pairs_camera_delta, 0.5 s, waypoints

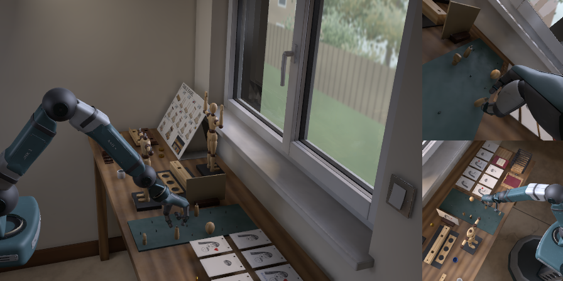R -120 290 1709, -3 92 39, 95 -10 30, 15, tips 15 26 124, 15 68 126, 6 43 74. Base. Camera 1004, 4 -92 -39

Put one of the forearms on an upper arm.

position x=-1 y=+27 z=+11 rotation rx=-0.1 ry=+0.1 rz=+0.0 grip=-1 thumb thumb_x=+0 thumb_y=+0 thumb_z=+0 index index_x=+0 index_y=+0 index_z=+0 middle middle_x=+0 middle_y=+0 middle_z=+0 | base forward=+0 left=+0 turn_left=+0.0
